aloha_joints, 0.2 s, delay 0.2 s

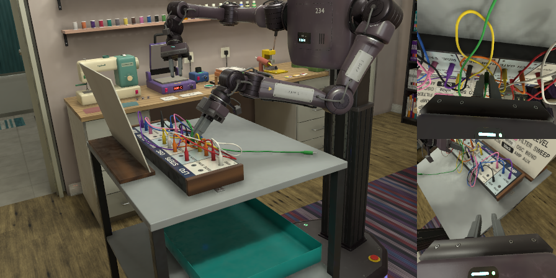R joints 82 94 -73 99 -75 27 -122, 452 -430 207, 32 46 -83, 70 -70 -11, 22. L joints 27 -8 -35 81 24 -68 4, 647 -43 84, 66 -13 -74, 17 99 -2, 10. Torso joints 781. Base. Camera 1323 942 491, -56 -76 -33, -79 61 -6
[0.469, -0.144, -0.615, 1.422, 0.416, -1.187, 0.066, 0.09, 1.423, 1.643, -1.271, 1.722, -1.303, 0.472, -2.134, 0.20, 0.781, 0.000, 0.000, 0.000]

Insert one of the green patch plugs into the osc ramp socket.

[0.460, -0.144, -0.611, 1.394, 0.395, -1.161, 0.080, 0.00, 1.421, 1.637, -1.272, 1.715, -1.304, 0.470, -2.135, 0.20, 0.781, 0.000, 0.000, 0.000]
